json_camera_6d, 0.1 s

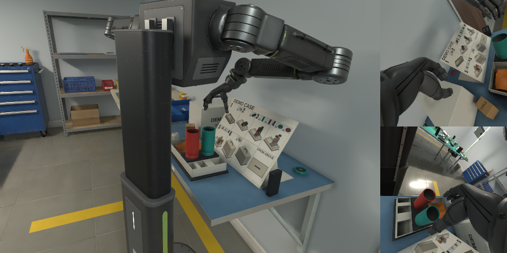R 109 -72 975, -5 94 35, -94 -16 29, 80, tips 13 -7 104, 17 85 105, 3 86 105, -11 86 102, -24 85 88. L 12 -229 1257, 16 94 30, -95 6 32, 27, tips 13 -19 104, 20 -59 106, 5 -59 105, -8 -34 55, -18 -33 50. Base. Camera 1357, 3 -93 -36
{"right": {"position": [0.109, -0.072, 0.975], "rotation": [-0.329, 0.315, -0.890, -0.943, -0.162, 0.291], "gripper": 0.080, "thumb": [0.013, -0.007, 0.104], "index": [0.017, 0.085, 0.105], "middle": [0.003, 0.086, 0.105], "ring": [-0.011, 0.086, 0.102], "little": [-0.024, 0.085, 0.088]}, "left": {"position": [0.012, -0.229, 1.257], "rotation": [-0.280, 0.332, -0.901, -0.946, 0.062, 0.317], "gripper": 0.027, "thumb": [0.013, -0.019, 0.104], "index": [0.020, -0.059, 0.106], "middle": [0.005, -0.059, 0.105], "ring": [-0.008, -0.034, 0.055], "little": [-0.018, -0.033, 0.050]}, "base": [0.000, 0.000, 0.000]}

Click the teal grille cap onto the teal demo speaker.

{"right": {"position": [0.169, -0.104, 0.962], "rotation": [-0.475, 0.208, -0.855, -0.871, -0.249, 0.423], "gripper": 0.079, "thumb": [0.013, -0.007, 0.105], "index": [0.017, 0.085, 0.105], "middle": [0.003, 0.085, 0.105], "ring": [-0.011, 0.086, 0.102], "little": [-0.024, 0.085, 0.087]}, "left": {"position": [0.012, -0.229, 1.257], "rotation": [-0.280, 0.332, -0.901, -0.946, 0.061, 0.317], "gripper": 0.027, "thumb": [0.013, -0.019, 0.104], "index": [0.020, -0.059, 0.106], "middle": [0.005, -0.059, 0.105], "ring": [-0.008, -0.034, 0.055], "little": [-0.018, -0.033, 0.049]}, "base": [0.000, 0.000, 0.000]}
